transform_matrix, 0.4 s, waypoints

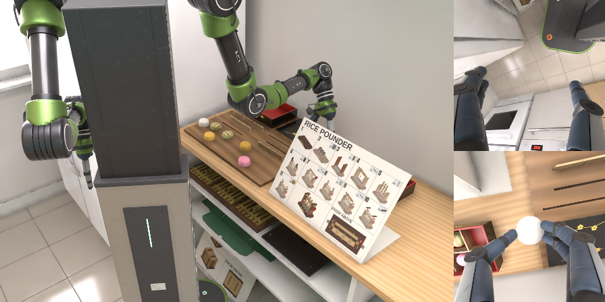R 272 -611 127, -4 12 -99, 88 47 2, 36, tips 0 -27 145, 12 25 146, -12 26 147. L 145 224 124, 25 1 -97, -97 -5 -25, 126, tips 0 75 145, 12 -74 147, -12 -74 147. Base. Camera -1080 -182 987, 83 -5 -56, -7 -100 -2
right matrix: -0.471 0.881 -0.037 0.272 0.873 0.472 0.121 -0.611 0.124 0.025 -0.992 0.127; gripper: 0.036; thumb: 0.000 -0.027 0.145; index: 0.012 0.025 0.146; middle: -0.012 0.026 0.147
left matrix: 0.053 -0.967 0.248 0.145 -0.999 -0.051 0.013 0.224 0.000 -0.248 -0.969 0.124; gripper: 0.126; thumb: 0.000 0.075 0.145; index: 0.012 -0.074 0.147; middle: -0.012 -0.074 0.147
base: 0.000 0.000 0.000

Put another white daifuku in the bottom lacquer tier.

right matrix: 0.201 0.980 0.003 0.196 0.977 -0.200 0.073 -0.707 0.072 -0.012 -0.997 0.105; gripper: 0.021; thumb: 0.000 -0.021 0.144; index: 0.012 0.022 0.145; middle: -0.012 0.021 0.146
left matrix: 0.053 -0.967 0.248 0.145 -0.999 -0.051 0.014 0.223 -0.001 -0.248 -0.969 0.124
